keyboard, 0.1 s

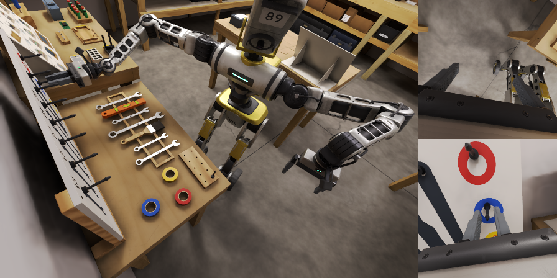R -525 523 605, -77 0 -63, -63 0 77, 26. L 413 549 280, 0 100 0, -82 0 58, 110. Base. Camera 760, 12 79 60, 99 -16 0

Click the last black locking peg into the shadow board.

R> d22 r1 w6
